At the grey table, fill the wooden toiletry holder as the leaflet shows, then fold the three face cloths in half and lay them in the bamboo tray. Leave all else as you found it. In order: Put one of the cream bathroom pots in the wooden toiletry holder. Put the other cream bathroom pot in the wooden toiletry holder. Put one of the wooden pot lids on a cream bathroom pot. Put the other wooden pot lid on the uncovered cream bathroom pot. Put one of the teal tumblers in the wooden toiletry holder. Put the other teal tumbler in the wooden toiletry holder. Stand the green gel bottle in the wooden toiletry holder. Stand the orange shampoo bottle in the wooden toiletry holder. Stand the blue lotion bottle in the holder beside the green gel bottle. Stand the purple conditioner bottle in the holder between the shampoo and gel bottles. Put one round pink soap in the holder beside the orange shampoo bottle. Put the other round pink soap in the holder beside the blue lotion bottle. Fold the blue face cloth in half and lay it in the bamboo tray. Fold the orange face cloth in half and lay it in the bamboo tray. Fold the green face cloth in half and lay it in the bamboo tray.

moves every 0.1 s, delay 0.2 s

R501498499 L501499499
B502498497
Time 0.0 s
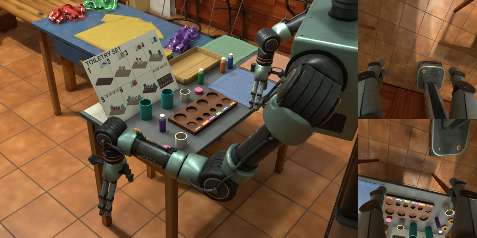C537 R583731593500600500459500409126t500425646i512574647m488574647e653635604 L461740473500600500541500591126t500575645i512426647m488426647e534689440

R501499499 B506492488
B512483476
B518475465
B523468455
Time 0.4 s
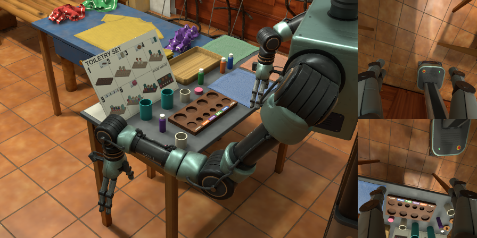C537 R587730596500600500456500410126t500425646i512574647m488574647e657636606 L460740481500600500544500590126t500575645i512426647m488426647e531689448

B528460444
L501499502 B531454437
B534450431
B535447426
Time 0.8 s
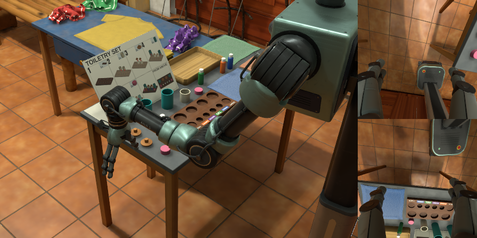C537 R604730619500600500442500419126t500425646i512574647m488574647e675636616 L460740526500600500558500582126t500575645i512426647m488426647e525689480

B536444423
B537443422
B537444422
B535447425
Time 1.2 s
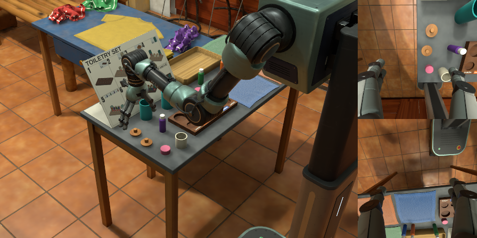C537 R634731645500600500425500434126t500425646i512574647m488574647e703636626 L474740587500600500575500566126t500575645i512426647m488426647e526689528

B533450429
B530455437
B527460444
B523467453
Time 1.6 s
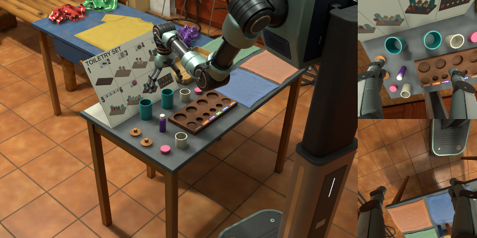C537 R671731664500600499412500453126t500425646i512574647m488574647e730635629 L501740644500600499588500547126t500575645i512426647m488426647e537689569

B518475464
B513484476
B506492488
hold
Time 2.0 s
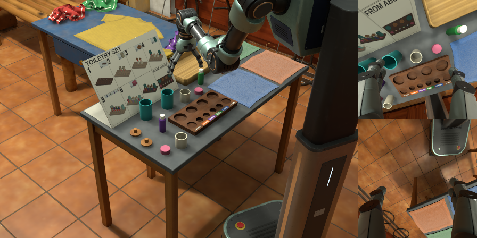C537 R686731669500600499408499461126t500425646i512574647m488574647e744635628 L516740665499600499592501539126t500575645i512426647m488426647e545689591

hold
hold
hold
hold
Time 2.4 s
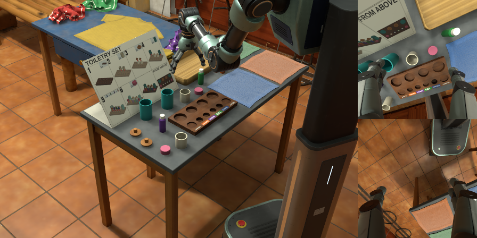C537 R686730668500600500408500462126t500425646i512574647m488574647e745636628 L515740665500600500592500538126t500575645i512426647m488426647e546689592

hold
hold
hold
Lt500499500i500501500m500501500
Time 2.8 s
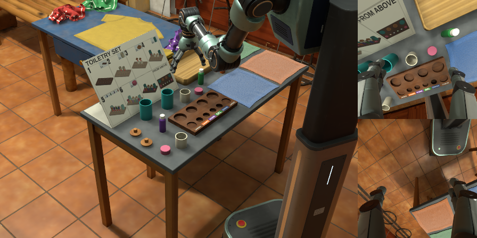C537 R687731669500600499407500462126t500425646i512574647m488574647e745636628 L516740666500600500592500538126t500575645i512426647m488426647e546689592

L499501498500503500500t500491500i500509500m500509500
L499503498500507500500t500488500i500512500m500512500
L499504498500509500500t500489500i500511500m500511500
L499505496500510500500t500492500i500511500m500511500
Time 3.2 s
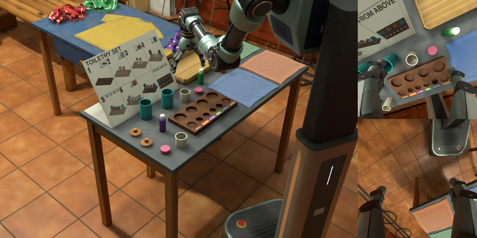C537 R687731668500600500408500462126t500425646i512574647m488574647e745636628 L516741665500600500594500534116t500567646i512434647m488434647e546689592

L499506496500512500500t500493500i500511500m500511500
L498507495500514500500t500494500i500511500m500511500
L498507495501515500500t500494500i500511500m500511500
L498508496501516500500t500494500i500510500m500510500
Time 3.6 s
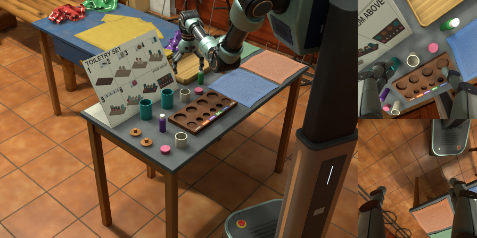C537 R687731668500600500408500462126t500425646i512574647m488574647e745636628 L515744664500600499599500513091t500557646i512449647m488449647e546690591

L498508496500516500500t500493500i500504500m500504500
L498509495500517500500t500492500i500504500m500504500
L498509495500517500500t500497500i500501500m500501500
L498509495500517500500t500497500i500506500m500506500
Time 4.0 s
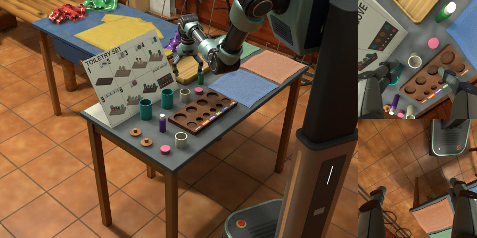C537 R687731668500600500408500462126t500425646i512574647m488574647e745636628 L515748663500600500599500488076t500549646i512455647m488455647e546690589

L498509495500517500500t500500499i500501500m500501500
L498509495500517500500t500496500
L498509495500517499500t500496500i500502500m500502500
L498508496500516499500t500489499i500508499m500508499
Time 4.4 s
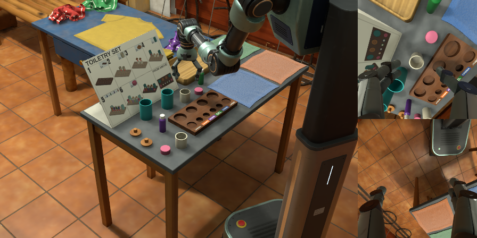C537 R687731668500600500408500462126t500425646i512574647m488574647e745636628 L514752661500600500593500463072t500547646i512458647m488458647e545691588

L498507496501515500500t500499500i500501500m500501500
L499507496501514500500t500501500i500497500m500497500
L499506496500513500500
L499505496500511500500
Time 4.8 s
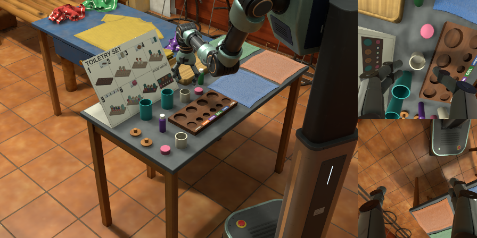C537 R687731668500600500408500462126t500425646i512574647m488574647e745636628 L514756660500600500584500445065t500543646i512460647m488460647e545691587

L498504497500509500500
L499504497500507500500
L499502498500504500500
hold
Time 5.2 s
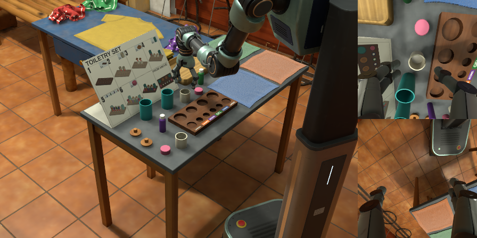C537 R687731668500600500408500462126t500425646i512574647m488574647e745636628 L513758659500600500575500434070t500544646i512457647m488457647e545691586

hold
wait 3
L499498498
hold
hold
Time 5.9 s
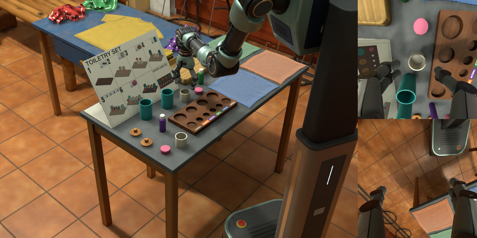C537 R687731668500600500408500462126t500425646i512574647m488574647e745636628 L513758659500600500574500433070t500544646i512457647m488457647e545691586

hold
L500504499t500499500i500501500m500501500
L500509499t500493500i500505500m500505500
L500513499t500497500i500503500m500503500
L499516499501501500500t500494500i500505500m500505500
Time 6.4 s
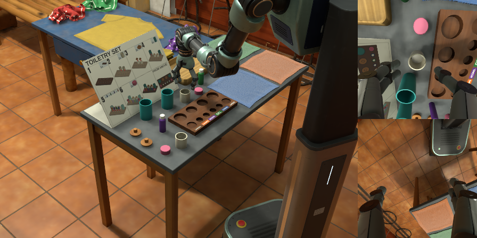C537 R687731668500600500408500462126t500425646i512574647m488574647e745636628 L513759659500600500574499433069t500544646i512458647m488458647e545691586

L499517499t500486498i500511499m500511499
L500516499t500496500i500503500m500503500
L500514499t500503500i500499500m500499500
L500511499
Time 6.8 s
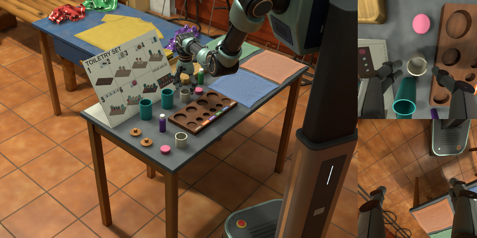C537 R687731668500600500408500462126t500425646i512574647m488574647e745636628 L513766659500600500574500432050t500533645i512466646m488466646e544691588

L499506499i500497500m500497500
hold
hold
hold
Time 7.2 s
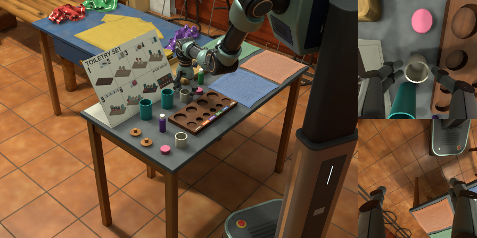C537 R687731668500600500408500462126t500425646i512574647m488574647e745636628 L513771659500600500574500432059t500538645i512463647m488463647e544690588

Lt500492500i500508500m500508500
Lt500488500i500512500m500512500
Lt500488500i500512500m500512500
Lt500498500i500502500m500502500
Lt500496498i500502499m500502499
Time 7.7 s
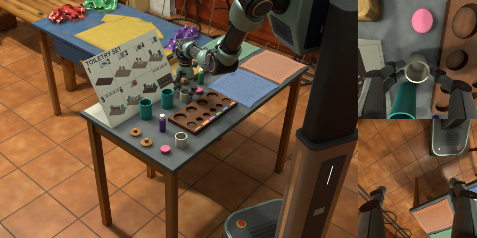C537 R687731668500600500408500462126t500425646i512574647m488574647e745636628 L513771659500600500574500432042t500530646i512471647m488471647e544690588

Lt500490497i500506498m500506498
Lt500487497i500509498m500509498
L500499499t500489497i500509498
Lt500487497i500511498m500511498
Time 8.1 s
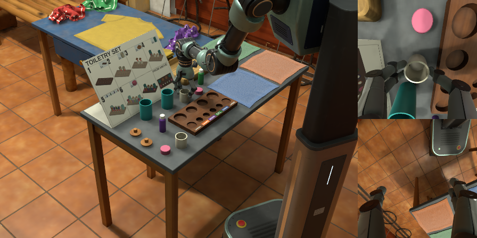C537 R687731668500600500408500462126t500425646i512574647m488574647e745636628 L513771659500600500574500432040t500529645i512471646m488472646e544690588

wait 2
L500495499
L500490499
L500486499
L500484498
L501483497
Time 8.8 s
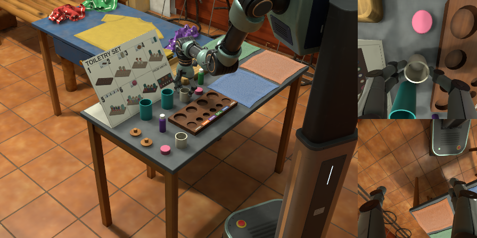C537 R687731668500600500408500462126t500425646i512574647m488574647e745636628 L513768659500600500574500432040t500529645i512472647m488472646e544691587

L504483496
L510488493
L516494490
L519498487
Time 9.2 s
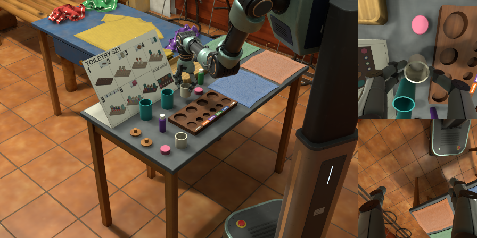C537 R687731668500600500408500462126t500425646i512574647m488574647e745636628 L514761658500600500574500432040t500529645i512472647m488472646e546693584

L519498487
L518499487
L519499488500499500500
L517499488
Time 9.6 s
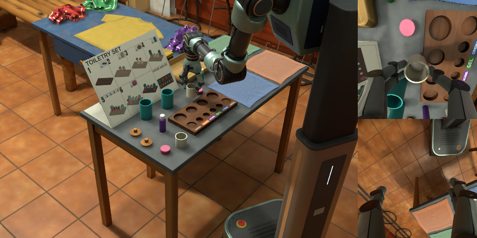C537 R687731668500600500408500462126t500425646i512574647m488574647e745636628 L522760653500600500574500432040t500529645i512472647m488472646e553696578

L516500489
L513503491
L511505493
L507508495
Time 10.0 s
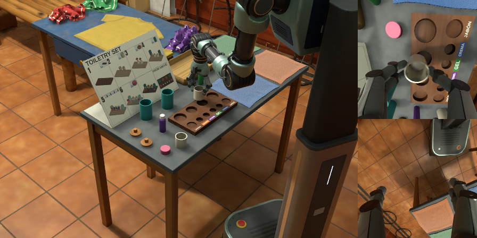C537 R687731668500600500408500462126t500425646i512574647m488574647e745636628 L530761648500600500574500433040t500529645i512472647m488472646e560697574

L502508497
L500505498
hold
hold
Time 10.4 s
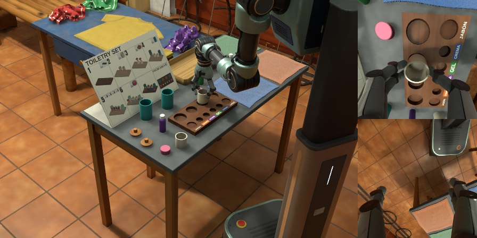C537 R687731668500600500408500462126t500425646i512574647m488574647e745636628 L533764647500600500574500433040t500529645i512472647m488472646e561697573

hold
L500500499
L499501499
L499501499
L499501499
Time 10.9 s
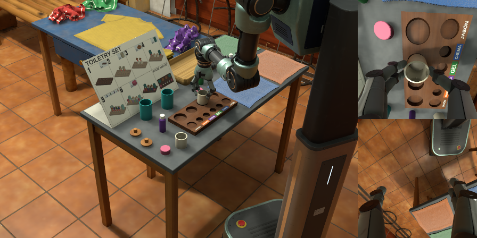C537 R687731668500600500408500462126t500425646i512574647m488574647e745636628 L532765647500600500574500433040t500529645i512472647m488472646e561697573

L499501499
L499501499
L500502499
L500502499
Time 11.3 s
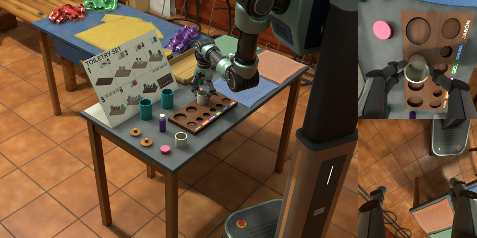C537 R687731668500600500408500462126t500425646i512574647m488574647e745636628 L532765647500600500574500433040t500529645i512472647m488472646e561697573

L500502499
L499502499
L499502499
L500502499
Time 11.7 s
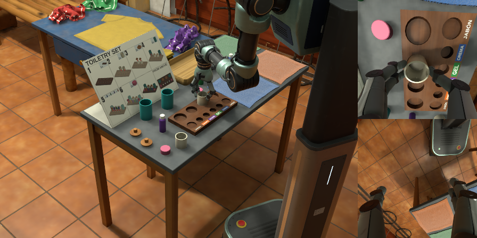C537 R687731668500600500408500462126t500425646i512574647m488574647e745636628 L532767647500600500574500433040t500529645i512472647m488472646e561697573

L500502499
L500503499
L499502499
L499502499
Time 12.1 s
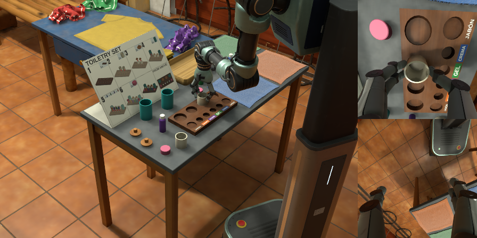C537 R687731668500600500408500462126t500425646i512574647m488574647e745636628 L533768647500600500574500433040t500529645i512472647m488472646e561697573

hold
L500501499
L500502499
L499499499
hold
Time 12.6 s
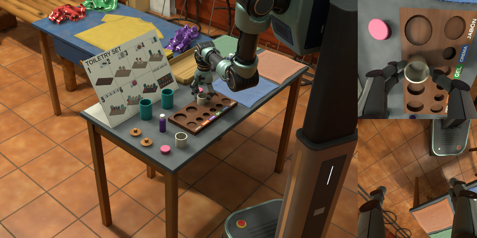C537 R687731668500600500408500462126t500425646i512574647m488574647e745636628 L532769647500600500574500433040t500529645i512472646m488472646e561697574

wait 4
L500500499t500488497i500509498m500509498
Lt500495499i500504499m500504499
Lt500501500i500499500m500499500
Lt500502500i500498500m500498500
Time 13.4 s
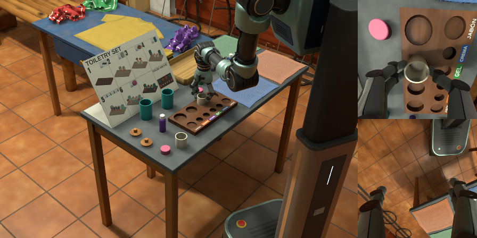C537 R687731668500600500408500462126t500425646i512574647m488574647e745636628 L532769647500600500574500433042t500530645i512471647m488471647e561697574

Lt500503500i500497500m500497500
Lt500504500i500496500m500496500
Lt500509500i500491500m500491500
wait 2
Li500498500
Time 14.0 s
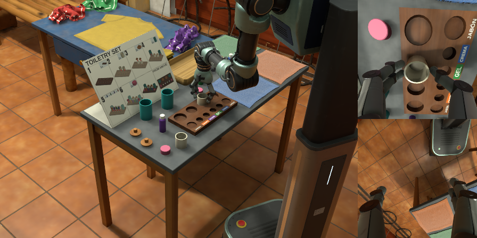C537 R687731668500600500408500462126t500425646i512574647m488574647e745636628 L532769647500600500574500433059t500539645i512462647m488463647e561697574

hold
hold
L499492498t500501500i500499500m500499500
L499485498
L500480498m500499500
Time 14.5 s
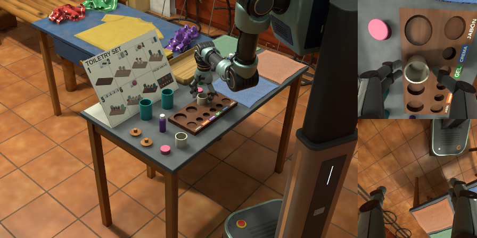C537 R687731668500600500408500462126t500425646i512574647m488574647e745636628 L532768647500600500574500433062t500540645i512461647m488461647e561697573

L499478497i500499500
L496479490
L493483481
L491490473
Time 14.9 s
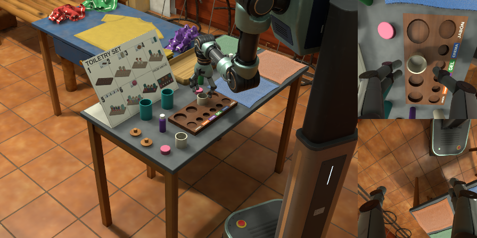C537 R687731668500600500408500462126t500425646i512574647m488574647e745636628 L532759645500600500574500433063t500541645i512460647m488461646e561698571

L489497468
L487500465
L487500463
L487500462
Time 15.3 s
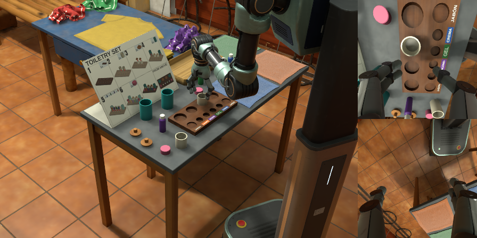C537 R687731668500600500408500462126t500425646i512574647m488574647e745636628 L527757631500600500574500433063t500541645i512460647m488461646e557699559

L487500462
L487499462
L486499461
L486500461
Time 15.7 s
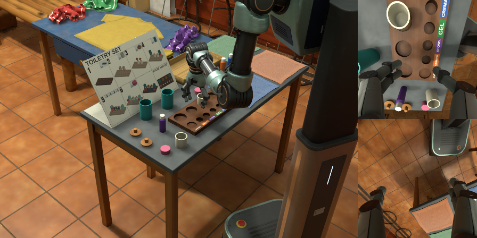C537 R687731668500600500408500462126t500425646i512574647m488574647e745636628 L521756615500600500574500433063t500541645i512460647m488461646e549697542

L487500462
L488500463
L487500464
L487499465
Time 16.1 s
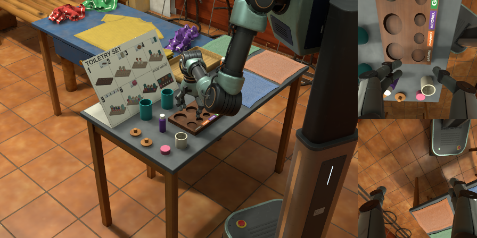C537 R687731668500600500408500462126t500425646i512574647m488574647e745636628 L516757598500600500574500433063t500541645i512460647m488461646e537689524

L489499467
L490500469
L490501471
L492505476
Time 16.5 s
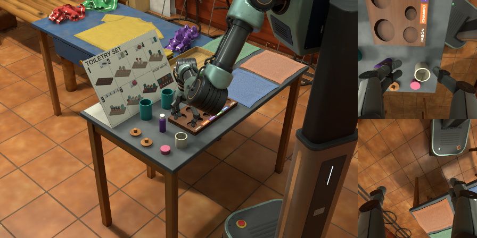C537 R687730668500600500408500462126t500425646i512574647m488574647e745636628 L511757586500600500574500433063t500541645i512460647m488461646e524674511

L494510482
L496514489
L498515495
L500509499
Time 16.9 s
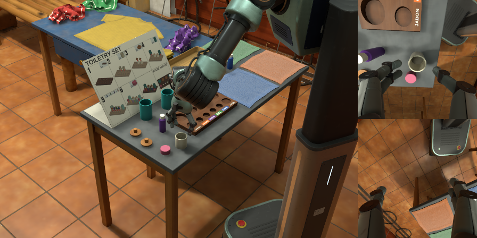C537 R687730668500600500408500462126t500425646i512574647m488574647e745636628 L509761578500600500574500433063t500541645i512460647m488461646e520668507

hold
hold
hold
L500507500t500498500i500501500m500501500
L501515500500501501500t500494500i500505500m500505500
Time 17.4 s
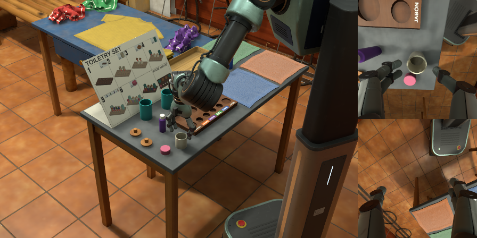C537 R687730668500600500408500462126t500425646i512574647m488574647e745636628 L508763578500600500574500433063t500541645i512460647m488461646e522670508

L501518500t500498500i500502500m500502500
L500515500t500493499i500506499m500506499
L500509499t500501500i500501500m500499500
Li500499500m500499500
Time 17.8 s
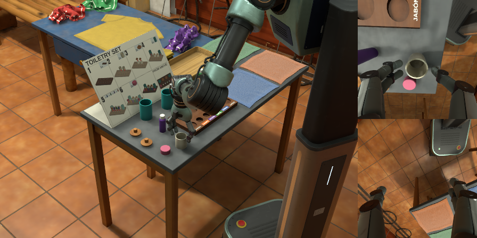C537 R687730668500600500408500462126t500425646i512574647m488574647e745636628 L509769578499600500574501432057t500537645i512463647m488463647e529676510

L500500500
Li500499500
Lt500496500i500504500m500504500
Lt500488500i500512500m500512500
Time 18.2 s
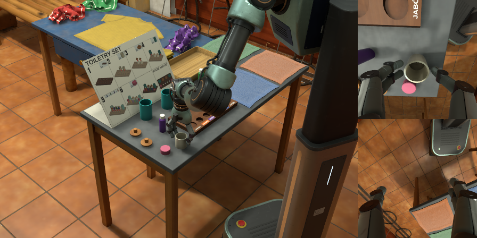C537 R687730668500600500408500462126t500425646i512574647m488574647e745636628 L509771578499600500574501432057t500538645i512463646m488463646e529677510

Lt500488500
Lt500496500i500503500m500503500
Lt500497499i500502499m500501499
Lt500492497i500506498m500505498
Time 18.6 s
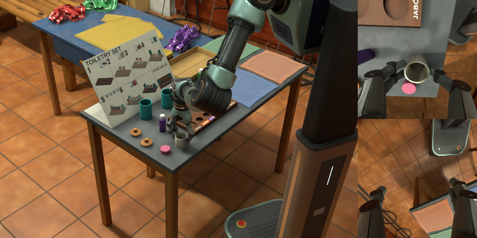C537 R687730668500600500408500462126t500425646i512574647m488574647e745636628 L509771578499600500574501432042t500530646i512471647m488471647e529677510

Lt500487496i500510498m500509498
hold
Lt500488497i500511498m500510498
hold
